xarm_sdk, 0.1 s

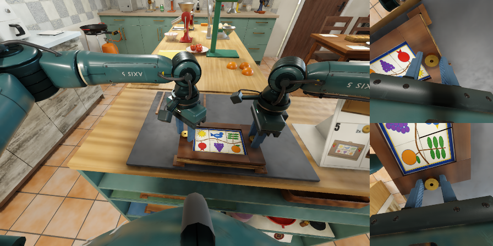R 417 -190 60, 1 0 -100, 100 -8 1, 34. L 424 22 62, 0 0 -100, 68 74 0, 36. Base. Camera 111 5 405, 72 4 -69, 6 -100 0
right.set_servo_cartesian([416.7, -190.3, 60.1, 179.6, 0.0, 85.5])
right.set_gripper_position(260)
left.set_servo_cartesian([424.4, 22.2, 61.7, -179.8, -0.1, 137.4])
left.set_gripper_position(277)
base.move(0.0, 0.0, 0.0)

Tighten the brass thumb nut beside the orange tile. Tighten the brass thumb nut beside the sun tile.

right.set_servo_cartesian([415.7, -190.4, 60.1, 179.6, 0.0, 108.5])
right.set_gripper_position(306)
left.set_servo_cartesian([425.4, 22.3, 61.7, -179.8, -0.1, 160.9])
left.set_gripper_position(306)
base.move(0.0, -0.1, 0.0)
